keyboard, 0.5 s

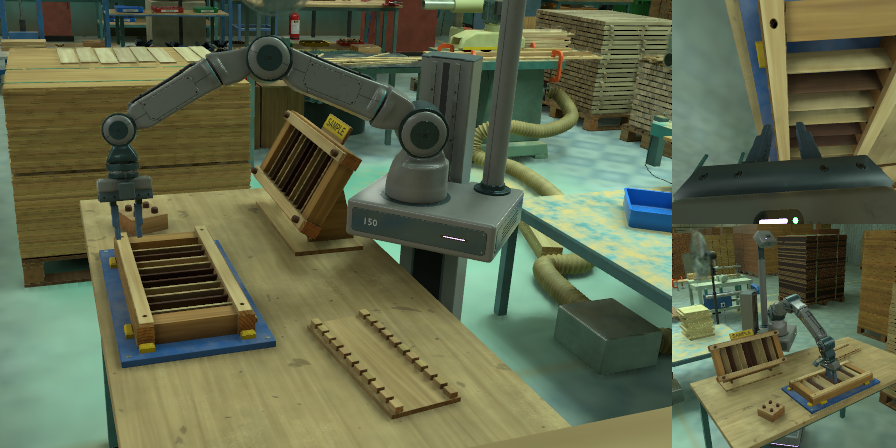R -425 630 1572, 9 97 -21, 93 0 37, 34. Base. Camera 754, 1 35 94, 100 -4 0

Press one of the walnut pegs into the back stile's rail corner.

> a16 r2 w114 i9 q8 j4
